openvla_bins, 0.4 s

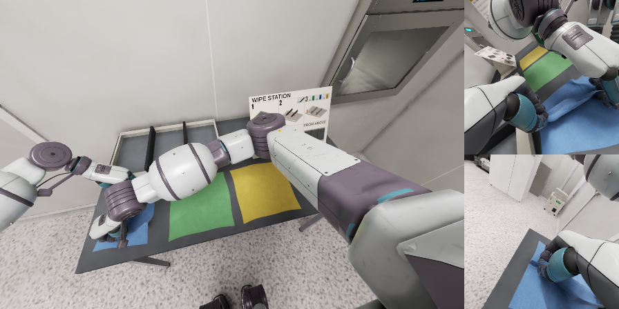R -392 292 563, 1 64 77, -99 11 -8, 0, tips 22 63 150, 30 81 154, 6 82 153. L -421 144 635, 1 60 80, -99 11 -8, 0, tips 20 -49 154, 30 -60 154, 5 -61 155. Base. Head -15 52. Camera 643, 0 -62 -78

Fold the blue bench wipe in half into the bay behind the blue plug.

128 116 111 130 124 126 0 128 128 128 128 128 128 128 128 128 128 127 128 128 126 125 0 128 128 128 128 128 128 128 128 128 128 128 128 128 128
